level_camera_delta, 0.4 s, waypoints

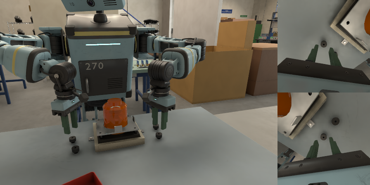R -258 340 618, 0 100 0, -27 0 -96, 36. L 75 340 641, 0 100 0, -61 0 79, 36. Base. Camera 404, 0 31 95, 100 1 0

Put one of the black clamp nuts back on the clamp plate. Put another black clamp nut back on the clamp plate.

R500538500 L500539499
